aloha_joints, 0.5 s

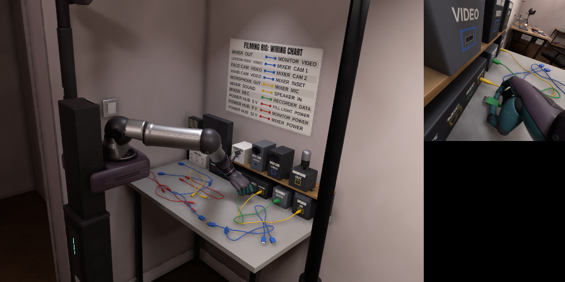R joints 48 93 58 84 46 -72 -27, 631 -199 21, 39 1 -92, 1 -100 -1, 4, tips 19 33 107, 18 60 109, 6 44 63, -10 42 57, -20 38 54. Torso joints 793. Base. Camera -594 -1186 858, 66 67 -34, 72 -69 5
[0.844, 1.620, 1.020, 1.458, 0.802, -1.257, -0.470, 0.04, 0.019, 0.033, 0.107, 0.018, 0.060, 0.109, 0.006, 0.044, 0.063, -0.010, 0.042, 0.057, -0.020, 0.038, 0.054, 0.793, 0.000, 0.000, 0.000]

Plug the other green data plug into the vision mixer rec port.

[0.763, 1.631, 1.019, 1.338, 0.804, -1.237, -0.506, 0.00, 0.021, 0.059, 0.088, 0.025, 0.033, 0.086, 0.006, 0.044, 0.063, -0.010, 0.041, 0.057, -0.020, 0.038, 0.054, 0.793, 0.000, 0.000, 0.000]
